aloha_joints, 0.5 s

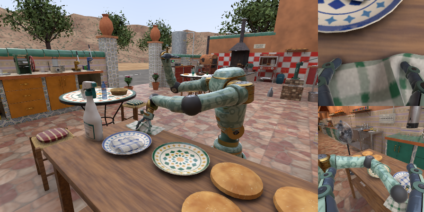R joints 78 33 -10 101 -56 81 -109, 367 -93 1172, -8 99 -7, 100 8 2, 83, tips 0 -50 96, 0 49 97. L joints 91 22 -92 83 -129 95 16, 531 104 810, 40 40 -83, 70 -72 -1, 72, tips 0 42 96, 0 -41 97. Torso joints 249. Camera 509 889 1167, -8 -96 -28, -100 8 0
[1.597, 0.382, -1.599, 1.454, -2.252, 1.657, 0.276, 0.87, 0.000, 0.042, 0.096, 0.000, -0.041, 0.097, 1.365, 0.571, -0.173, 1.758, -0.969, 1.417, -1.896, 1.00, 0.000, -0.050, 0.096, 0.000, 0.049, 0.097, 0.249]

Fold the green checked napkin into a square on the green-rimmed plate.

[1.596, 0.356, -1.603, 1.409, -2.251, 1.662, 0.271, 0.78, 0.000, 0.035, 0.097, 0.000, -0.040, 0.097, 1.366, 0.570, -0.174, 1.755, -0.969, 1.418, -1.897, 1.00, 0.000, -0.049, 0.096, 0.000, 0.049, 0.097, 0.249]
